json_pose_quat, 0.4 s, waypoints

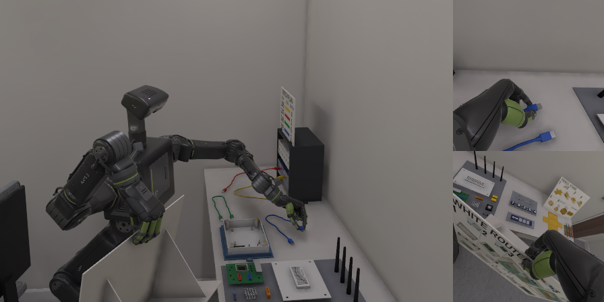R 321 -591 374, -27 1 -96, 96 0 -27, 0, tips 15 37 124, 20 49 125, 4 49 123, -12 46 121, -28 48 109. L 601 167 49, 37 -49 -79, -79 -61 1, 1, tips 16 -36 124, 16 -60 125, 7 -45 62, -10 -43 56, -22 -42 51. Base. Camera 789 -1472 905, -27 91 -32, 96 28 -2
{"right": {"position": [0.321, -0.591, 0.374], "rotation": [0.100, -0.701, -0.700, 0.095], "gripper": 0.000, "thumb": [0.015, 0.037, 0.124], "index": [0.020, 0.049, 0.125], "middle": [0.004, 0.049, 0.123], "ring": [-0.012, 0.046, 0.121], "little": [-0.028, 0.048, 0.109]}, "left": {"position": [0.601, 0.167, 0.049], "rotation": [0.146, 0.850, -0.416, 0.290], "gripper": 0.001, "thumb": [0.016, -0.036, 0.124], "index": [0.016, -0.060, 0.125], "middle": [0.007, -0.045, 0.062], "ring": [-0.010, -0.043, 0.056], "little": [-0.022, -0.042, 0.051]}, "base": [0.000, 0.000, 0.000]}

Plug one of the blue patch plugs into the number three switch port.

{"right": {"rotation": [0.099, -0.703, -0.698, 0.097], "thumb": [0.014, 0.060, 0.114], "index": [0.019, 0.033, 0.117], "middle": [0.004, 0.046, 0.122], "ring": [-0.011, 0.042, 0.119]}, "left": {"position": [0.583, 0.193, 0.139], "rotation": [0.110, 0.895, -0.313, 0.299], "gripper": 0.000, "thumb": [0.018, -0.058, 0.115], "index": [0.020, -0.037, 0.116], "middle": [0.006, -0.045, 0.063], "ring": [-0.010, -0.043, 0.055], "little": [-0.021, -0.041, 0.051]}, "base": [0.000, 0.000, 0.001]}
